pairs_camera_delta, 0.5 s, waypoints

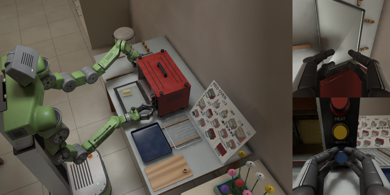R 33 80 1707, 92 -32 21, 38 70 -61, 12, tips 19 -13 145, 18 14 145, -18 13 145, -18 -13 145. L -40 -268 1987, 53 38 76, 76 -61 -23, 34, tips 18 25 147, 18 -25 146, -18 -24 146, -18 24 147. Base. Camera 1442, -5 -64 -77

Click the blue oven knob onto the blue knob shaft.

R: position x=+7 y=-3 z=+2 rotation rx=+0.2 ry=-0.4 rz=+0.3 grip=-12 thumb thumb_x=-1 thumb_y=+12 thumb_z=-5 index index_x=+2 index_y=-20 index_z=-9 middle middle_x=+2 middle_y=-17 middle_z=-7 ring ring_x=+2 ring_y=+19 ring_z=-9 | L: position x=+0 y=+0 z=+0 rotation rx=+0.4 ry=+0.2 rz=+0.0 grip=-1 thumb thumb_x=+0 thumb_y=+0 thumb_z=+0 index index_x=+0 index_y=+0 index_z=+0 middle middle_x=+0 middle_y=+0 middle_z=+0 ring ring_x=+0 ring_y=+0 ring_z=+0 | base forward=+1 left=+0 turn_left=+0.0
